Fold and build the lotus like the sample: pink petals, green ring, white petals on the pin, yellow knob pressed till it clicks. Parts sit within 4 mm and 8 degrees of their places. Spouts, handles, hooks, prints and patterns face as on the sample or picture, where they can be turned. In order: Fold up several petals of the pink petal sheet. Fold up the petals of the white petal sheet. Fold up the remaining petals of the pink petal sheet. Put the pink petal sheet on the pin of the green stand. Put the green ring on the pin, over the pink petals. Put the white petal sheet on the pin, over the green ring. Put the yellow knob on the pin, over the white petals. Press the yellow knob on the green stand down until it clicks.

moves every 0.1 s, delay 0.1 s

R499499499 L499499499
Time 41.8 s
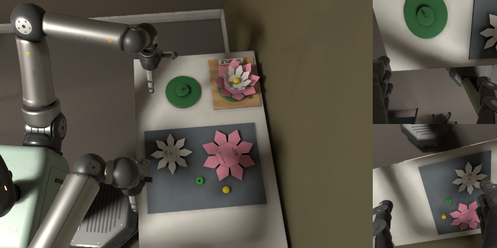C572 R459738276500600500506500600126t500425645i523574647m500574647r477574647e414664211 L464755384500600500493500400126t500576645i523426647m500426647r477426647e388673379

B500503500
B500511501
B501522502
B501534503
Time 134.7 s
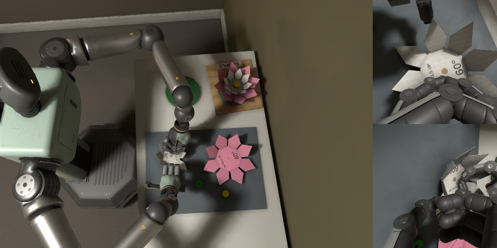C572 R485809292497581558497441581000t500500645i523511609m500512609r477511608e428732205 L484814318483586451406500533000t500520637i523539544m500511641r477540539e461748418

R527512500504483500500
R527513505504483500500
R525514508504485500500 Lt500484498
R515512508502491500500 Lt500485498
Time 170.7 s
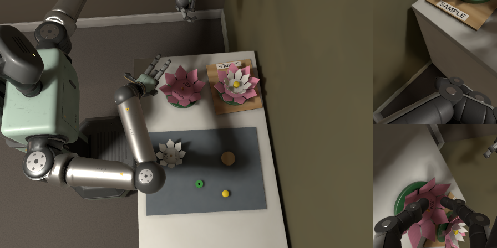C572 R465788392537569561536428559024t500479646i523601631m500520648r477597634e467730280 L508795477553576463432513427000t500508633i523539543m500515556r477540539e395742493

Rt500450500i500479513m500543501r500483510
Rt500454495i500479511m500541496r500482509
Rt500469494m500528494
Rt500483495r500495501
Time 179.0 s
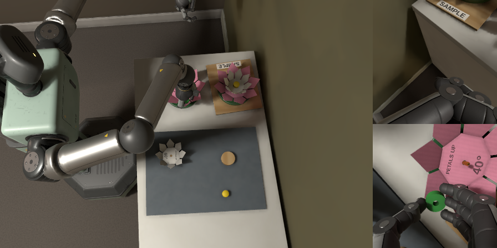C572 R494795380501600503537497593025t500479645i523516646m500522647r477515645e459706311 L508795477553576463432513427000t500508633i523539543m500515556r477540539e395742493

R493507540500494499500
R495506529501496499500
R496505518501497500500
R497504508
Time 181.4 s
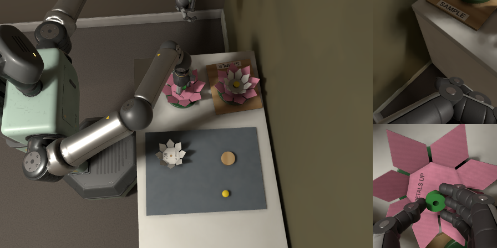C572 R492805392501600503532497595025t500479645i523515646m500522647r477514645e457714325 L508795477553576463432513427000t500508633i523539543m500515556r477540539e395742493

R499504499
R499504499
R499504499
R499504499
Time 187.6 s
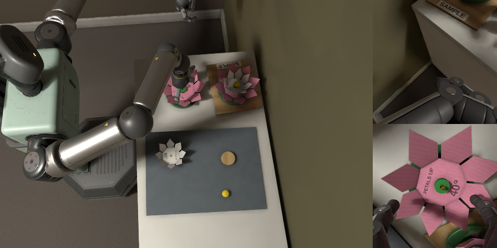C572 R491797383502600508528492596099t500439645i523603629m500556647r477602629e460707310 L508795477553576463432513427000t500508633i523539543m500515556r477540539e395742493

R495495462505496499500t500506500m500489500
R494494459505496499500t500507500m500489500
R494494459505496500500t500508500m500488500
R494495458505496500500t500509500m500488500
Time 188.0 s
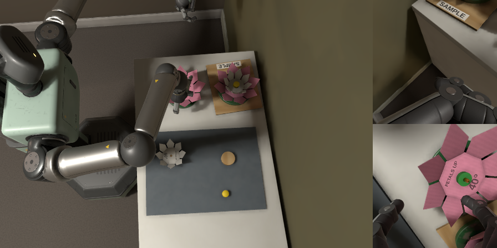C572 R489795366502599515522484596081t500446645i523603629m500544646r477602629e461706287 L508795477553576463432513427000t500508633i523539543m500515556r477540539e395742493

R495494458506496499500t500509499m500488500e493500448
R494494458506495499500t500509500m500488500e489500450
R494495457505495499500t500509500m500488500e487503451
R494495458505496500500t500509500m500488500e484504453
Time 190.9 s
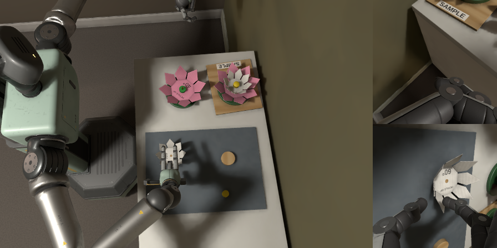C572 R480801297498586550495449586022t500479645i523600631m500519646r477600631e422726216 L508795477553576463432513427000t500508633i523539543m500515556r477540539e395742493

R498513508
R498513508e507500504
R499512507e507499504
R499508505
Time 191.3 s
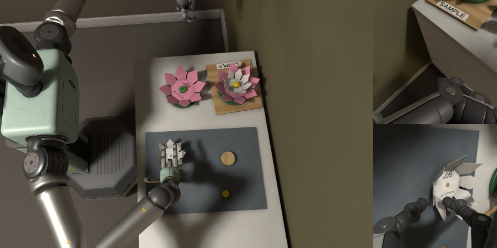C572 R480807301497586551494449586022t500479645i523600631m500519646r477600631e424727217 L508795477553576463432513427000t500508633i523539543m500515556r477540539e395742493

R499505503
R499503501
R499501500
hold
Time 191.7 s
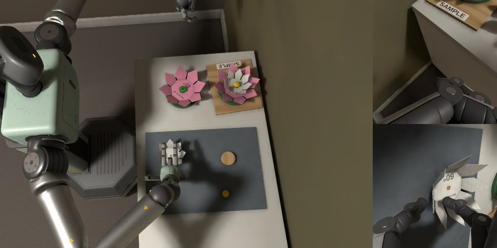C572 R479809302497586551494449586022t500479645i523600631m500519646r477600631e425727218 L508795477553576463432513427000t500508633i523539543m500515556r477540539e395742493

hold
Rt500503500i500502498m500498500r500502498
Rt500505500m500496500
hold
Rt500505500m500496500
Rt500505500i500503497m500496500r500503497
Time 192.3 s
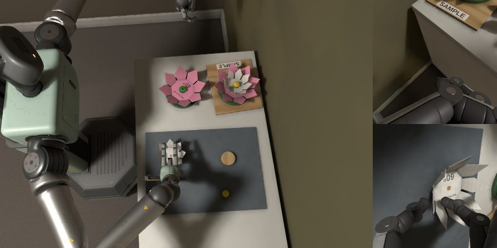C572 R479809301497586551494449586013t500484645i523599632m500515646r477599632e425727217 L508795477553576463432513427000t500508633i523539543m500515556r477540539e395742493

Rt500505500m500496500
Rt500505500m500496500
Rt500505500m500496500
Rt500505500m500496500
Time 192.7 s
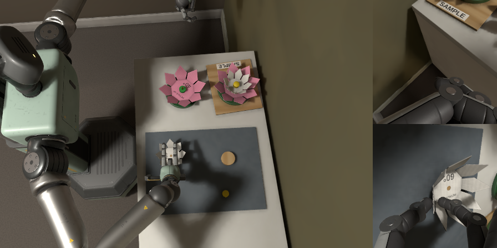C572 R480809301497586551494449586005t500489645i523599632m500511646r477599632e425727217 L508795477553576463432513427000t500508633i523539543m500515556r477540539e395742493

Rt500505500m500496500
Rt500504500m500496500
Rm500496500
Rt500503499i500503497m500495498r500503497
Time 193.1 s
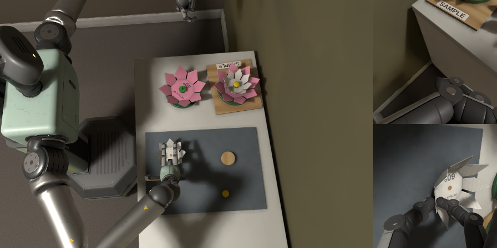C572 R479809301497586551494449586000t500492645i523599632m500508647r477599632e425727217 L508795477553576463432513427000t500508633i523539543m500515556r477540539e395742493

Rt500507496i500500499m500489494r500500499
Rt500510494i500497503m500484491r500497503
Ri500495504m500486493r500495504
Rt500510495i500495504m500485493r500495504
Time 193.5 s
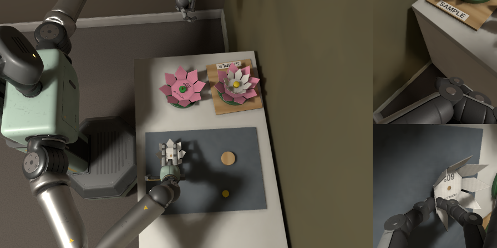C572 R479809301497586551494449586000t500493644i523595636m500507646r477595636e425727217 L508795477553576463432513427000t500508633i523539543m500515556r477540539e395742493

Ri500495504r500495504
Ri500496503
hold
Ri500498501r500498501
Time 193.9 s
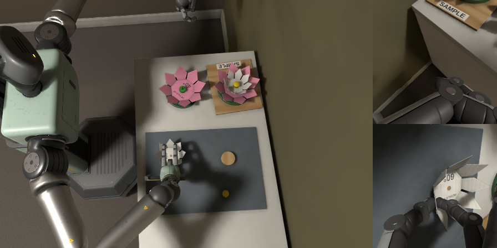C572 R479809301497586551494449586000t500493644i523590639m500507646r477591639e425727217 L508795477553576463432513427000t500508633i523539543m500515556r477540539e395742493

R499499499501500500500
R499499499503500500500i500499501r500498501
R500498498506500500500i500497502r500496502
R500496496509500501500i500496502r500495503
R499494495512500501500i500498501r500495503
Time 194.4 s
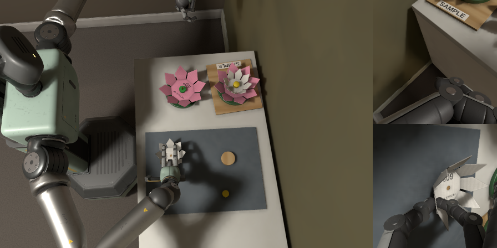C572 R480808301497581558495442581000t500493644i523587641m500507646r477586641e422729216 L508795477553576463432513427000t500508633i523539543m500515556r477540539e395742493

R499492495515500501500i500499501r500495502
R500490496516500501500i500497501r500497501
R501488500516499500500i500498501r500498501
R503487509514498500500i500500499r500496502
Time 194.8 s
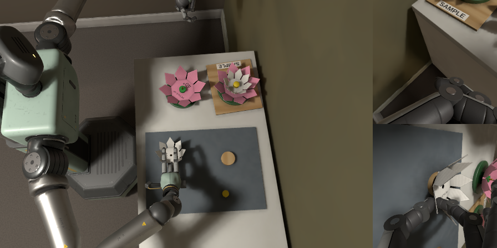C572 R480805300496569573496427569000t500493644i523584643m500507646r477581643e416734212 L508795477553576463432513427000t500508633i523539543m500515556r477540539e395742493

R505487520511497501500i500498501
R508487532507495501500
R511487543503493500500i500495502e536491519
R512486549501493500500e541489527
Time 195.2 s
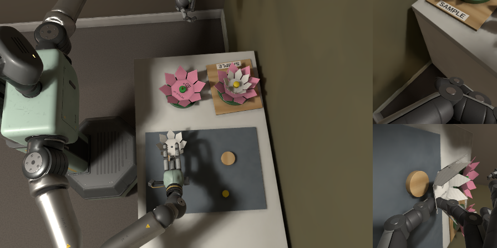C572 R484798313489558581492418557000t500493644i523582644m500507646r477578645e425733217 L508795477553576463432513427000t500508633i523539543m500515556r477540539e395742493

R512486551500493500500e542489531
R512486552501492500500i500498501
R512486551501492500500
R513487551500493499500
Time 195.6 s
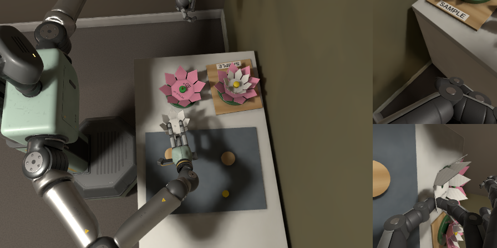C572 R489793336479557579486418555000t500493644i523579645m500507646r477578645e443729231 L508795477553576463432513427000t500508633i523539543m500515556r477540539e395742493

R513486551500493499500
R512487551500492500500e533492546
R512489550501492500500e530493549
R511495548501493500500
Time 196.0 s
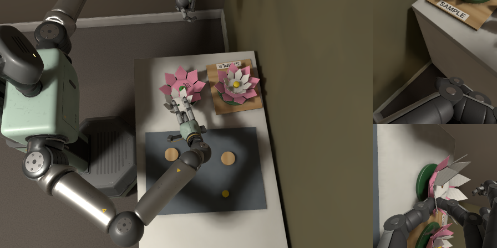C572 R494788355471558576480418554000t500493644i523578645m500507646r477578645e457726251 L508795477553576463432513427000t500508633i523539543m500515556r477540539e395742493

R510503543500493500500
R508511535500494499500
R507515527501495499500
R504516518501496500500
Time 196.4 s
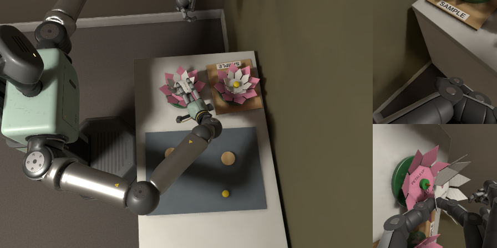C572 R499791373463557573474418551000t500493644i523578645m500507646r477578645e465728270 L508795477553576463432513427000t500508633i523539543m500515556r477540539e395742493

R502512511500497500500
R500507505
R499502501
hold
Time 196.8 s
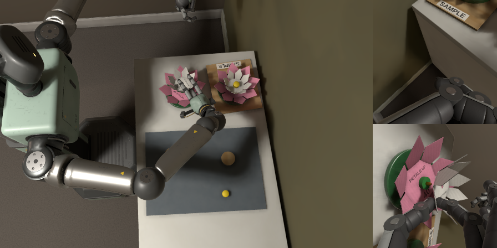C572 R500796378460557572472418550000t500493644i523578645m500507646r477578645e466730275 L508795477553576463432513427000t500508633i523539543m500515556r477540539e395742493

hold
R500501498501500500500
R500503498
R499506498502500501500
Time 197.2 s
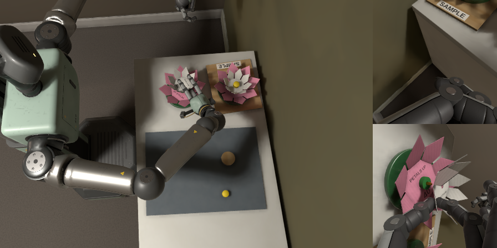C572 R500796378461557572472418550000t500493644i523578645m500507646r477578645e466731275 L508795477553576463432513427000t500508633i523539543m500515556r477540539e395742493

R499508498503500501500
R499511498503500501500
R499511498503501501500
R499511499
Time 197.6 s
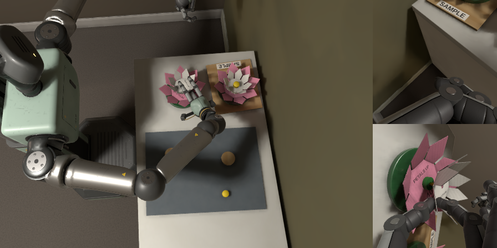C572 R500801377460553575474415546000t500493644i523578645m500507646r477578645e466736274 L508795477553576463432513427000t500508633i523539543m500515556r477540539e395742493

R499508499501500501500
R499505500
R499502499
R499500499
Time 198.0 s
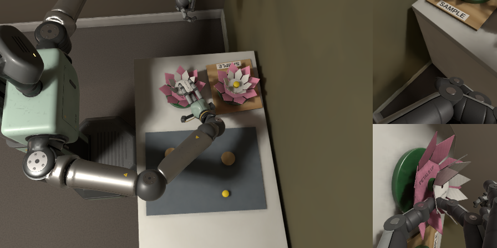C572 R500804378459552575475415546000t500493644i523578645m500507646r477578645e466738275 L508795477553576463432513427000t500508633i523539543m500515556r477540539e395742493

hold
hold
R499500499
R499501499
R499501499499500499500
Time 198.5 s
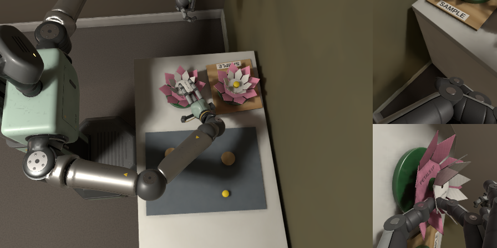C572 R500804378459552575475415546000t500493644i523578645m500507646r477578645e466738275 L508795477553576463432513427000t500508633i523539543m500515556r477540539e395742493

R498501499497500498500
R498499500494500496500
R497497501491500495500
R497496502489500494500
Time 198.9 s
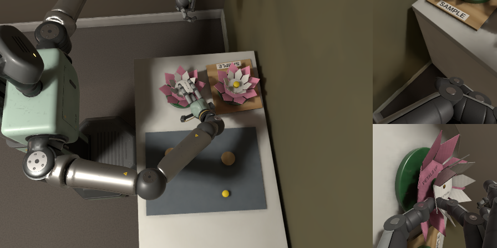C572 R500804378462560570471420553000t500493644i523578645m500507646r477578645e467734277 L508795477553576463432513427000t500508633i523539543m500515556r477540539e395742493

R497497503489500494500
R498497502489500494500
R497497503489500494500
R497497503488500493500
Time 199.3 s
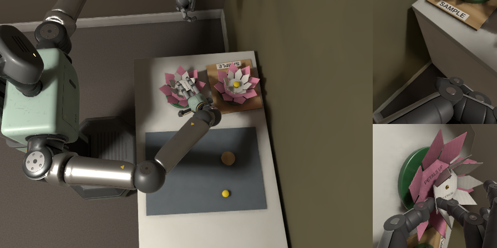C572 R499804379467572561465431563000t500493644i523578645m500507646r477578645e466725282 L508795477553576463432513427000t500508633i523539543m500515556r477540539e395742493

R497497503488500493500
R497497503489500494500e496479522
R496498503489500494500
R497498503489500494500
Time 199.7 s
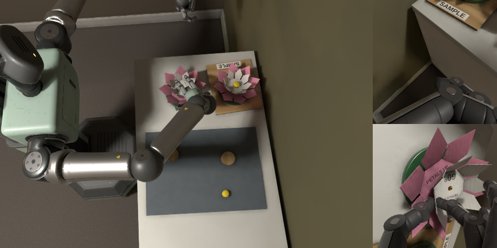C572 R498803380475584547459446574000t500493644i523578645m500507646r477578645e465715291 L508795477553576463432513427000t500508633i523539543m500515556r477540539e395742493

R497498503490500494500
R497498502492500496500
R498499501495500497500
R499499499
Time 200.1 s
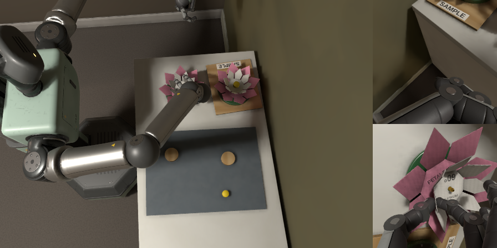C572 R498803381481592535456460580000t500493644i523578645m500507646r477578645e463711298 L508795477553576463432513427000t500508633i523539543m500515556r477540539e395742493

hold
hold
hold
Rt500507497m500488495
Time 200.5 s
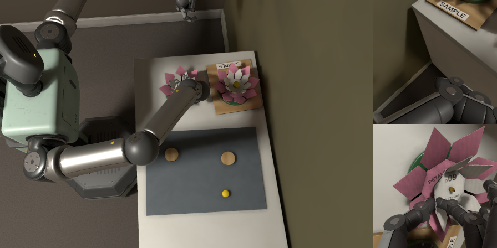C572 R498803381482592535455461581000t500493644i523578645m500507646r477578645e463710298 L508795477553576463432513427000t500508633i523539543m500515556r477540539e395742493

Rt500502499m500496498
Rt500499500m500501500
hold
Rt500499500m500501500
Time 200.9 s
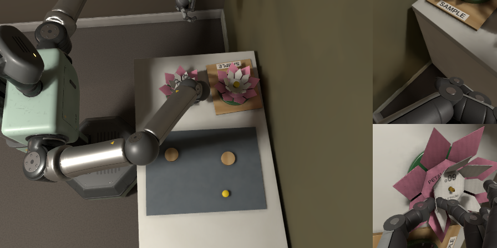C572 R498803381482592535455461580000t500492645i523578645m500509646r477578645e463710298 L508795477553576463432513427000t500508633i523539543m500515556r477540539e395742493

hold
Rt500497500m500503500
Rt500491500i500508496m500507500r500508496
Ri500515491r500514492
Ri500516491r500519488
Ri500515490r500516489
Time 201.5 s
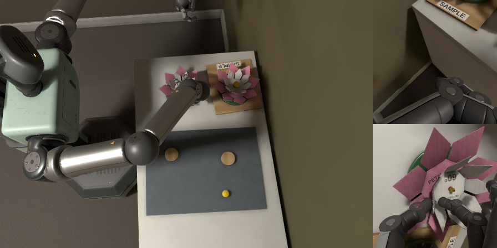C572 R498803381482592535455461580014t500484645i523590639m500515646r477589639e463710298 L508795477553576463432513427000t500508633i523539543m500515556r477540539e395742493

Ri500512491r500512491
Rr500507494
Ri500505496r500504496
R500497498i500503498
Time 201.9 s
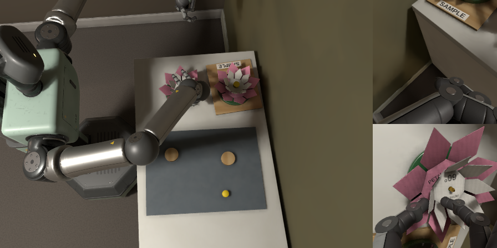C572 R498803381482592535455461580016t500483645i523600631m500516646r477600631e463710298 L508795477553576463432513427000t500508633i523539543m500515556r477540539e395742493

R501494496r500502499
R502490493r500501500
R503485492
R503482491
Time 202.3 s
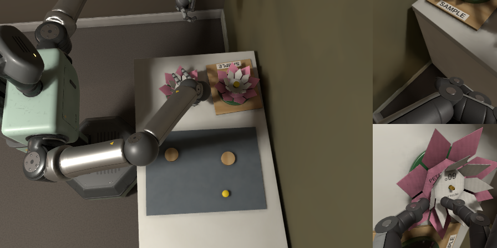C572 R499799379482592535455461580016t500483645i523602630m500516646r477603629e462708296 L508795477553576463432513427000t500508633i523539543m500515556r477540539e395742493

R502481492i500501499
R502482493
R501485496
R500490498
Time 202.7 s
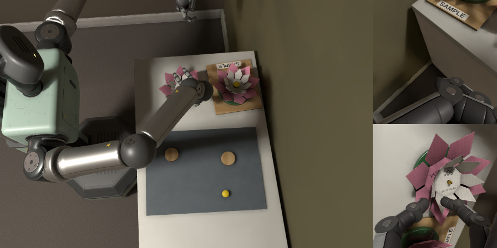C572 R500793377482592535455461580016t500483645i523601630m500516646r477602630e461705295 L508795477553576463432513427000t500508633i523539543m500515556r477540539e395742493

R500494499
hold
hold
hold
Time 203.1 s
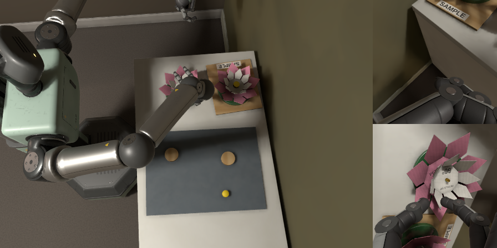C572 R501791377482592535455461581016t500483645i523601630m500516646r477602630e460704295 L508795477553576463432513427000t500508633i523539543m500515556r477540539e395742493

Rt500497501i500500499m500503501r500499500
Rt500483506i500494505m500516505r500492506
Rt500464506i500485511m500532505r500484512
Rt500449501i500478513m500548501r500477515
Rt500457497i500481510m500540497r500478512
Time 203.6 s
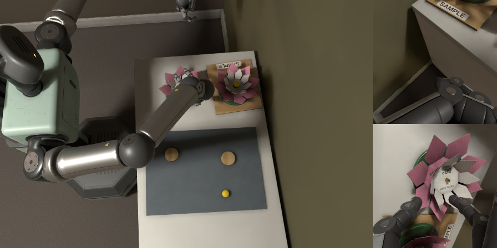C572 R501791377482592535455461580070t500456651i523586642m500544652r477589639e460704295 L508795477553576463432513427000t500508633i523539543m500515556r477540539e395742493

Ri500489504m500529495
Rt500482495m500515496
hold
Ri500501499
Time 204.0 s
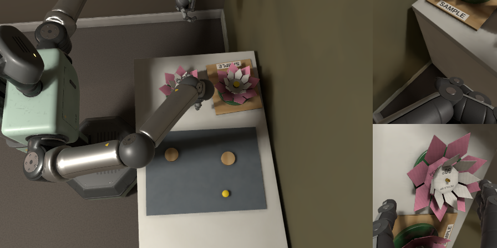C572 R501791377482592535455461580126t500426646i523574647m500573647r477574647e460704295 L508795477553576463432513427000t500508633i523539543m500515556r477540539e395742493

R499499496500499499500t500502499i500497500m500497499r500496500
R501500492500496498500t500507499i500493500m500493499r500493500
R504501485500490496500t500510499i500490500m500490500r500490500
R507503476500485494500t500509499i500489500m500490500r500490500
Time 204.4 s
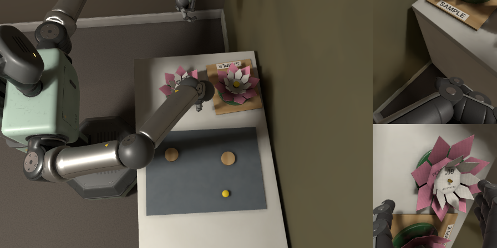C572 R502791372482593533446463575115t500432646i523566647m500565647r477565647e460703294 L508795477553576463432513427000t500508633i523539543m500515556r477540539e395742493

R510505467500479491500t500509499i500489500m500490500r500489500
R513505459500472489500t500508500i500489500m500489500r500489500
R515506453499468488500t500507500i500489500m500489500r500489500e499497492
R516506451499467488500t500506500i500489500m500488500r500489500e502503489
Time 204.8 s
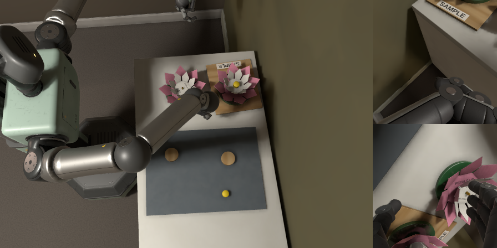C572 R507794357485595526418473551097t500440645i523554647m500554647r477554647e458699290 L508795477553576463432513427000t500508633i523539543m500515556r477540539e395742493

R517508449499465489500t500507500i500489500m500488500r500489500e502505489
R516508450498465490500t500508500i500489500m500488500r500489500e502506491
R516507451498465490500t500509500i500489500m500489500r500488500e502506492
R516507451498465491500t500509500i500489500m500488500r500488500e502506492
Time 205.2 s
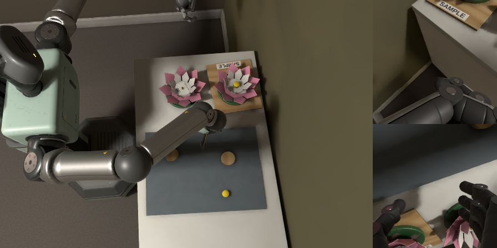C572 R515797336488598517401487503076t500447646i523542647m500541647r477541647e459701284 L508795477553576463432513427000t500508633i523539543m500515556r477540539e395742493

R516507449498464492500t500510500i500488500m500488500r500488500e502506493
R516507450497464492500t500510500i500495500m500495500r500495500e503508494
R516507450497464493500t500510500i500495500m500495500r500495500e504510494
R516507450496463494500t500509500i500496500r500497500e505512495
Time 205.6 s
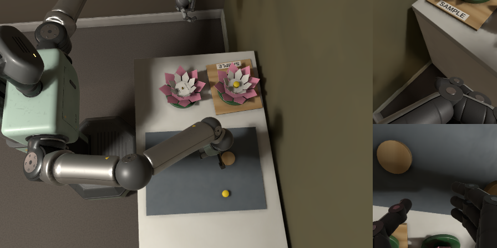C572 R522801314492599509412497452056t500458646i523533647m500531647r477532647e459704279 L508795477553576463432513427000t500508633i523539543m500515556r477540539e395742493

R516508449496463495500t500510500e505513496
R516508450496463496500t500501499i500498499e505514497
R516507451495464497500t500505498i500496499m500497499r500496499e504515497
R516507452495464497500t500503500i500499500m500499500r500499500e506517498
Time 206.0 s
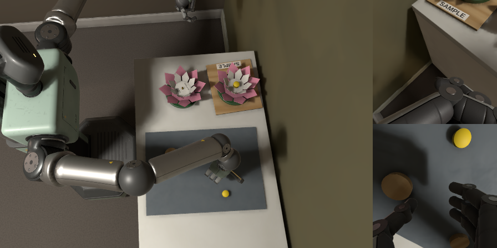C572 R530804292495600499449497414048t500464645i523529646m500529647r477529647e461709276 L508795477553576463432513427000t500508633i523539543m500515556r477540539e395742493

R513506457496468498500t500505500e506517498
R511505464496473499500t500501500e504516498
R508504473497480499500t500505499i500498499m500498499r500498499e504513500
R505502482498487499500t500502500i500501500m500501500r500501500e503509501
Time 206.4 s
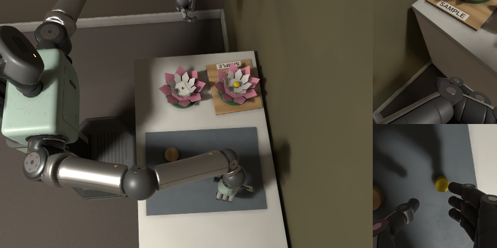C572 R536806277499600492487492401043t500467645i523528647m500528647r477528647e463715274 L508795477553576463432513427000t500508633i523539543m500515556r477540539e395742493

R502501490499493499500i500501500m500501500r500501500e503507502
R500500496499497500500
hold
hold
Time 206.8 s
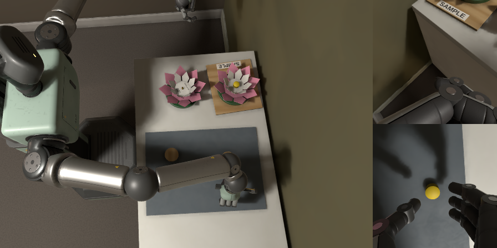C572 R537807274499600491494491401042t500469645i523529647m500529647r477529647e463716274 L508795477553576463432513427000t500508633i523539543m500515556r477540539e395742493

hold
R498502499
R498504500
R498508500501500499500e503510499
R499510500e503513498
